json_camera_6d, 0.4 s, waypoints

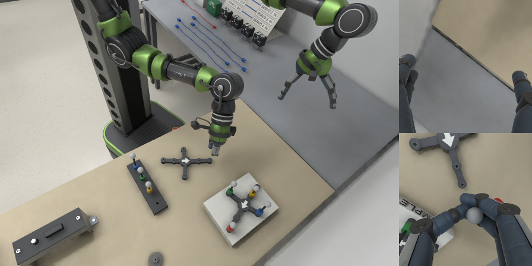R 49 47 766, -8 49 87, 10 -86 50, 0, tips 0 1 138, 12 1 143, -12 2 143. L 331 -106 707, 12 76 64, -89 -20 42, 126, tips 0 75 145, 12 -74 147, -12 -74 147. Base. Camera 753, 9 -58 -81
{"right": {"position": [0.049, 0.047, 0.766], "rotation": [-0.992, -0.125, -0.021, 0.098, -0.862, 0.498], "gripper": 0.000, "thumb": [0.000, 0.001, 0.138], "index": [0.012, 0.001, 0.143], "middle": [-0.012, 0.002, 0.143]}, "left": {"position": [0.331, -0.106, 0.707], "rotation": [-0.447, 0.615, -0.649, -0.886, -0.204, 0.416], "gripper": 0.126, "thumb": [0.000, 0.075, 0.145], "index": [0.012, -0.074, 0.147], "middle": [-0.012, -0.074, 0.147]}, "base": [0.000, 0.000, 0.000]}

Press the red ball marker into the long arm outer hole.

{"right": {"position": [0.066, 0.053, 0.813], "rotation": [-0.992, -0.122, -0.018, 0.108, -0.932, 0.346], "gripper": 0.000, "thumb": [0.000, 0.016, 0.128], "index": [0.012, -0.013, 0.135], "middle": [-0.012, -0.012, 0.134]}, "left": {"position": [0.331, -0.106, 0.707], "rotation": [-0.447, 0.616, -0.649, -0.886, -0.205, 0.417], "gripper": 0.126, "thumb": [0.000, 0.075, 0.145], "index": [0.012, -0.074, 0.147], "middle": [-0.012, -0.074, 0.147]}, "base": [0.000, 0.000, 0.000]}
